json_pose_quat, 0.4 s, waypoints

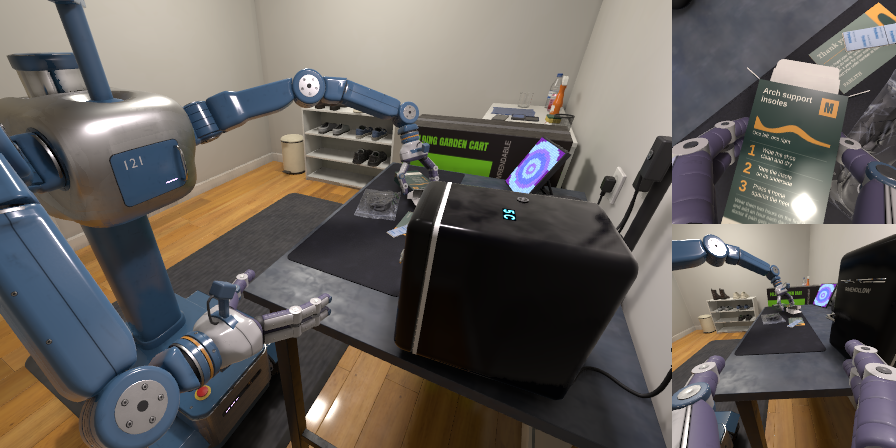R 616 -104 126, 1 99 -15, 100 -1 1, 126, tips 0 -75 145, 12 74 146, -12 74 146. L 652 584 51, 39 -19 -90, -65 -75 -12, 84, tips 0 58 145, 12 -41 147, -12 -44 147. Camera 873 -387 464, -42 75 -50, 87 48 -1
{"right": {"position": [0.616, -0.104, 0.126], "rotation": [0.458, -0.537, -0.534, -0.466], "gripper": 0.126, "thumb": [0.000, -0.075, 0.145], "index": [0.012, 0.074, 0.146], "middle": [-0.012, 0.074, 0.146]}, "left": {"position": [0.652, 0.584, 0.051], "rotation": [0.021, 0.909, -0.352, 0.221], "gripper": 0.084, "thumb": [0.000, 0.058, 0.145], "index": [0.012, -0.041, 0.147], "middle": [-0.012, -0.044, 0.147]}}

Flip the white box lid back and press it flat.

{"right": {"position": [0.615, -0.105, 0.127], "thumb": [0.000, -0.076, 0.145]}, "left": {"position": [0.655, 0.584, 0.029], "rotation": [0.019, 0.908, -0.355, 0.222], "gripper": 0.069, "thumb": [0.000, 0.042, 0.146], "index": [0.012, -0.030, 0.145], "middle": [-0.012, -0.032, 0.146]}}
